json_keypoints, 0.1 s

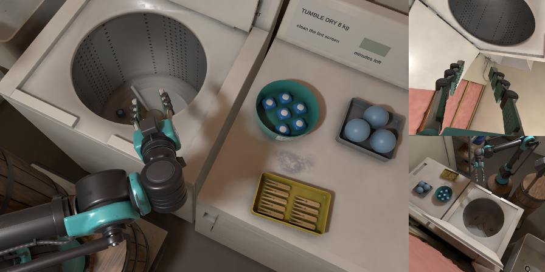R 336 401 718, -56 69 -45, -70 -69 -19, 52. Camera 582 125 1410, -13 34 -93, 90 43 3
{"arm": {"points": [403.1, 317.5, 772.1, 361.2, 425.6, 724.6, 310.7, 375.9, 710.8]}}

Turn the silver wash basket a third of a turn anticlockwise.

{"arm": {"points": [361.6, 373.8, 776.0, 318.6, 477.9, 721.0, 273.7, 424.6, 702.5]}}
